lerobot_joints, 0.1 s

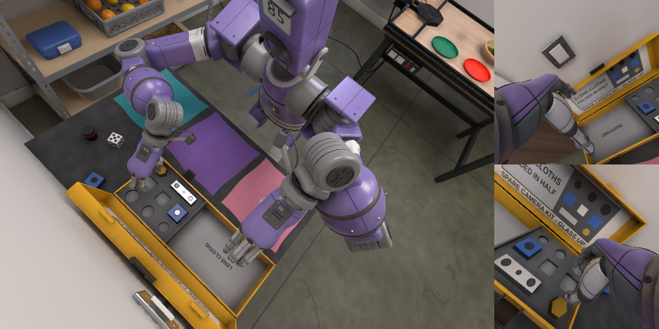R joints 97 42 -61 122 47 -91 59, 516 -94 911, 0 0 -100, 99 16 0, 52, tips 15 13 124, 24 80 125, 6 81 125, -10 41 66. L joints 123 48 -42 111 73 -115 50, 493 212 1151, 0 0 -100, -100 0 0, 96, tips 15 12 123, 21 -106 124, 4 -106 125, -13 -107 122. Torso joints 349. Base. Camera 641 188 1663, -44 -13 -89, -64 73 21
{"right_j1.pos": 96.7, "right_j2.pos": 41.5, "right_j3.pos": -61.4, "right_j4.pos": 122.0, "right_j5.pos": 46.6, "right_j6.pos": -91.1, "right_j7.pos": 58.5, "right_grip.pos": 54, "right_thumb_x.pos": 14.9, "right_thumb_y.pos": 13.4, "right_thumb_z.pos": 124.1, "right_index_x.pos": 24.0, "right_index_y.pos": 79.6, "right_index_z.pos": 125.2, "right_middle_x.pos": 6.4, "right_middle_y.pos": 80.7, "right_middle_z.pos": 125.1, "right_ring_x.pos": -9.8, "right_ring_y.pos": 40.5, "right_ring_z.pos": 66.1, "left_j1.pos": 123.2, "left_j2.pos": 47.7, "left_j3.pos": -42.5, "left_j4.pos": 111.0, "left_j5.pos": 73.4, "left_j6.pos": -115.1, "left_j7.pos": 49.6, "left_grip.pos": 100, "left_thumb_x.pos": 15.1, "left_thumb_y.pos": 12.0, "left_thumb_z.pos": 123.1, "left_index_x.pos": 21.1, "left_index_y.pos": -105.7, "left_index_z.pos": 124.2, "left_middle_x.pos": 4.0, "left_middle_y.pos": -106.2, "left_middle_z.pos": 125.3, "left_ring_x.pos": -12.5, "left_ring_y.pos": -106.9, "left_ring_z.pos": 121.5, "t1.pos": 348.8, "forward.pos": 0.0, "left.pos": 0.0, "turn_left.pos": 0.0}

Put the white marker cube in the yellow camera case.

{"right_j1.pos": 94.5, "right_j2.pos": 49.4, "right_j3.pos": -58.4, "right_j4.pos": 123.9, "right_j5.pos": 50.7, "right_j6.pos": -85.9, "right_j7.pos": 52.3, "right_grip.pos": 54, "right_thumb_x.pos": 14.9, "right_thumb_y.pos": 13.8, "right_thumb_z.pos": 124.2, "right_index_x.pos": 24.0, "right_index_y.pos": 79.4, "right_index_z.pos": 125.2, "right_middle_x.pos": 6.4, "right_middle_y.pos": 80.6, "right_middle_z.pos": 125.1, "right_ring_x.pos": -9.8, "right_ring_y.pos": 40.5, "right_ring_z.pos": 65.4, "left_j1.pos": 123.2, "left_j2.pos": 47.7, "left_j3.pos": -42.5, "left_j4.pos": 111.0, "left_j5.pos": 73.3, "left_j6.pos": -115.1, "left_j7.pos": 49.6, "left_grip.pos": 100, "left_thumb_x.pos": 15.1, "left_thumb_y.pos": 12.0, "left_thumb_z.pos": 123.1, "left_index_x.pos": 21.1, "left_index_y.pos": -105.7, "left_index_z.pos": 124.2, "left_middle_x.pos": 4.0, "left_middle_y.pos": -106.2, "left_middle_z.pos": 125.3, "left_ring_x.pos": -12.5, "left_ring_y.pos": -106.9, "left_ring_z.pos": 121.5, "t1.pos": 348.8, "forward.pos": 0.0, "left.pos": 0.0, "turn_left.pos": 0.0}
